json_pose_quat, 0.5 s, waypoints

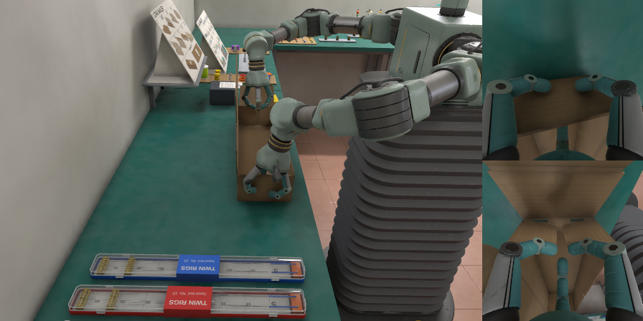R 513 -269 877, -8 19 -98, -87 47 16, 20, tips 0 -18 132, 16 9 133, -16 9 132. L 518 215 835, 24 -5 -97, 84 51 18, 43, tips 0 30 133, 24 -14 132, -26 -16 133. Base. Camera 582 1081 1436, -1 -86 -50, -100 -1 2
{"right": {"position": [0.513, -0.269, 0.877], "rotation": [0.015, -0.504, 0.858, 0.101], "gripper": 0.020, "thumb": [0.000, -0.018, 0.132], "index": [0.016, 0.009, 0.133], "middle": [-0.016, 0.009, 0.132]}, "left": {"position": [0.518, 0.215, 0.835], "rotation": [0.116, 0.494, 0.861, 0.039], "gripper": 0.043, "thumb": [0.000, 0.030, 0.133], "index": [0.024, -0.014, 0.132], "middle": [-0.026, -0.016, 0.133]}, "base": [0.000, 0.000, 0.000]}

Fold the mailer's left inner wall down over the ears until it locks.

{"right": {"position": [0.510, -0.270, 0.865], "rotation": [0.009, -0.503, 0.858, 0.104], "gripper": 0.036, "thumb": [0.000, -0.029, 0.139], "index": [0.027, 0.015, 0.139], "middle": [-0.015, 0.009, 0.133]}, "left": {"position": [0.523, 0.217, 0.823], "rotation": [0.143, 0.493, 0.856, 0.058], "gripper": 0.036, "thumb": [0.000, 0.024, 0.133], "index": [0.020, -0.012, 0.132], "middle": [-0.026, -0.015, 0.133]}}
